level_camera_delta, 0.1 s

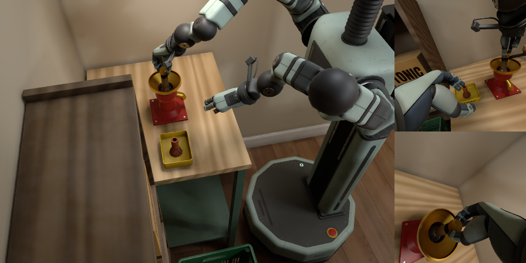R -128 827 919, 0 100 -1, -77 0 64, 21, tips 13 23 105, 20 56 105, 5 56 105, -9 35 48. L 44 809 748, -24 82 51, 91 1 41, 42, tips 13 -12 104, 20 -66 105, 5 -66 105, -9 -34 55. Base. Camera 1833, -1 78 62, 100 2 0

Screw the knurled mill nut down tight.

R500500498500545500485t501506498i500497499m500497499r500500500 L500500500t500500500i500500500m500500500r500500500 B500500500
